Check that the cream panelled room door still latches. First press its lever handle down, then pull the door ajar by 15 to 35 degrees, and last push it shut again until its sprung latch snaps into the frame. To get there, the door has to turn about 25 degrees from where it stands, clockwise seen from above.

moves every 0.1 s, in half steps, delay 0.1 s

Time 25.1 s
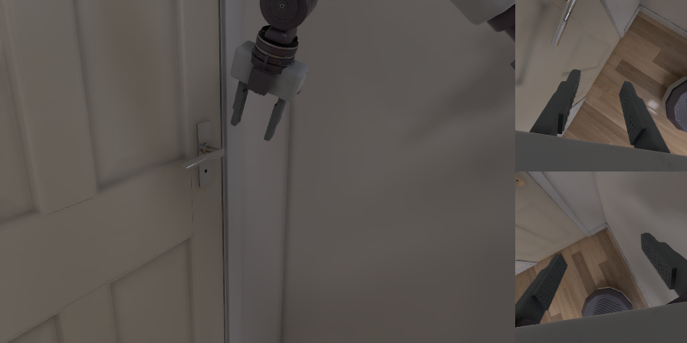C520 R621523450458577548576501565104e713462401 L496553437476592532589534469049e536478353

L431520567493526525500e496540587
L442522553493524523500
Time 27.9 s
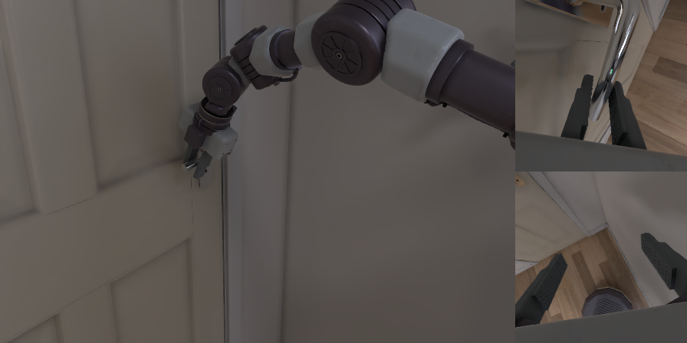C520 R622523450458577548576501565104e713462400 L467582461465588533572547450018e533507388

hold
hold
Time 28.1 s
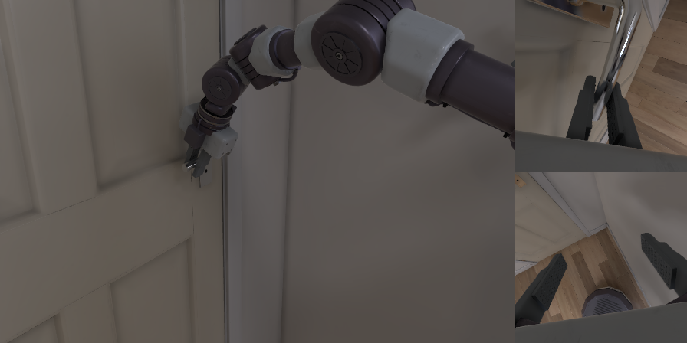C520 R621523449458577548576501565104e713462400 L467582461465588533572547449016e533507388

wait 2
L502502498502498498500
L504504499507498495500
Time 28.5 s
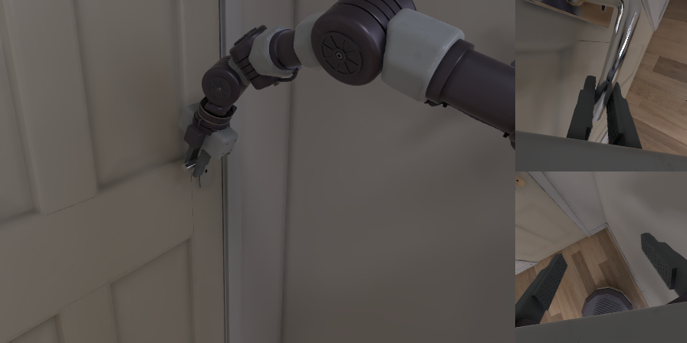C520 R621523450458577548576501565104e713462400 L467582461465588533572547449016e533507388

L506510501514498491500
L507516504519498486500
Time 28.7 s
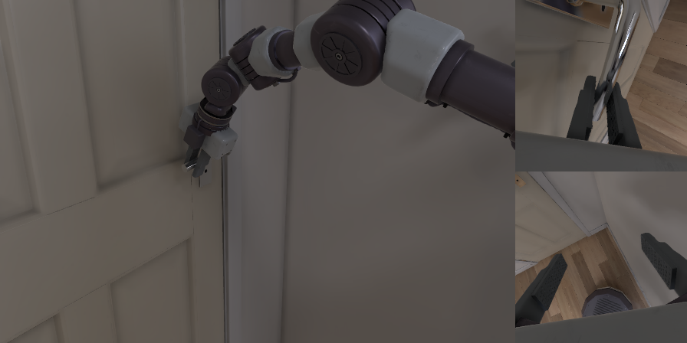C520 R622523450458577548576501565104e713462400 L467583461466588534572548450016e532507387

L509522506526498481500
L513526509529498477500
